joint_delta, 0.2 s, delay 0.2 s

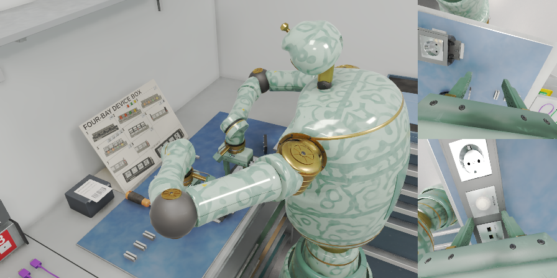R joints 90 9 -97 111 -134 103 -18, 351 25 70, 0 0 -100, 100 -1 0, 61. L joints 122 67 -121 130 117 -91 87, 380 287 127, 0 0 -100, 2 100 0, 67. Torso joints 282. Base. Camera -121 884 904, 46 -69 -56, -86 -51 -8

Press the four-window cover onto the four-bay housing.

R497499495498497496502500 L502500501500503498500500 T499 B500500500
